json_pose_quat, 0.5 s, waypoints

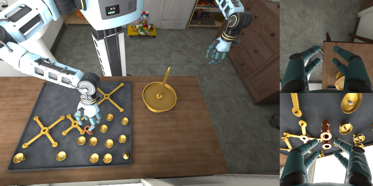R 451 -369 92, 21 -37 -91, 87 50 0, 39, tips 19 -28 131, 19 28 131, -19 28 131, -19 -28 131. L 502 380 178, 0 0 -100, 88 -47 0, 32, tips 19 24 131, 19 -24 131, -19 -24 131, -19 24 131. Base. Camera 730 -297 686, -42 32 -85, 54 84 5
{"right": {"position": [0.451, -0.369, 0.092], "rotation": [0.189, 0.490, 0.844, -0.109], "gripper": 0.039, "thumb": [0.019, -0.028, 0.131], "index": [0.019, 0.028, 0.131], "middle": [-0.019, 0.028, 0.131], "ring": [-0.019, -0.028, 0.131]}, "left": {"position": [0.502, 0.380, 0.178], "rotation": [0.002, 0.857, 0.516, 0.000], "gripper": 0.032, "thumb": [0.019, 0.024, 0.131], "index": [0.019, -0.024, 0.131], "middle": [-0.019, -0.024, 0.131], "ring": [-0.019, 0.024, 0.131]}, "base": [0.000, 0.000, 0.000]}

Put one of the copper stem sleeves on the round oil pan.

{"right": {"position": [0.453, -0.369, 0.063], "gripper": 0.040}, "left": {"position": [0.502, 0.380, 0.179], "index": [0.019, -0.025, 0.131], "ring": [-0.019, 0.025, 0.131]}, "base": [0.000, 0.000, 0.001]}
